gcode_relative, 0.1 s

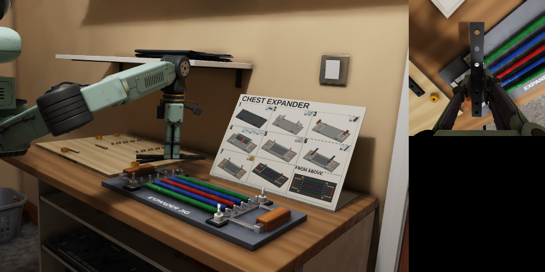R 575 -314 99, 0 1 -100, -62 -78 0, 23. Base. Camera -178 -1084 354, 75 64 -19, 66 -75 5

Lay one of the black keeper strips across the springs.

G91 G1 X-5.4 Y-23.3 Z1.6 A0.2 B0.0 C2.8 S12.6
